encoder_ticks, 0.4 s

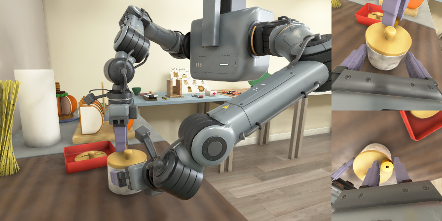R joints 105 -11 -126 64 -61 30 23, 545 54 102, 0 0 -100, -58 -82 0, 36. L joints 73 40 -102 66 -29 58 -141, 559 139 56, -11 -91 -39, -99 12 0, 94. Torso joints 454. Base. Camera 814 578 324, -62 -76 -21, -77 64 0
3243,1924,618,2773,1359,2385,2310,36,2878,2505,888,2796,1724,2709,438,94,454,0,0,2048

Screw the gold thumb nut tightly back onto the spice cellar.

3246,1923,613,2776,1366,2389,2197,0,2878,2505,888,2796,1723,2709,438,94,453,0,0,2048
